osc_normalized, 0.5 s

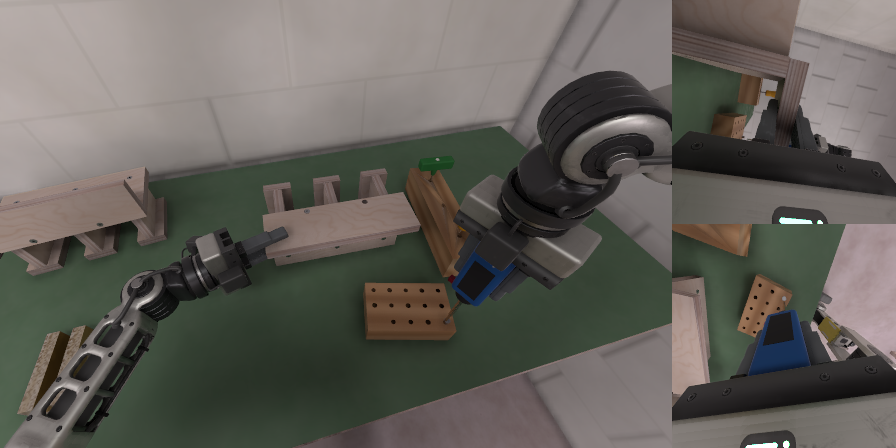R 302 -183 213, 1 0 -100, -77 -64 -1, 42. L 414 98 139, 51 -86 0, 0 0 100, 18. Base. Head 0 50. Camera 117 1 535, 64 1 -77, 1 -100 0

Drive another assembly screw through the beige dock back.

[0.012, -0.029, -0.089, 0.000, 0.000, 0.000, 0.42, 0.000, 0.000, 0.000, 0.000, 0.000, 0.000, 1.00, 0.000, 0.000, 0.000, 0.000, 0.000]
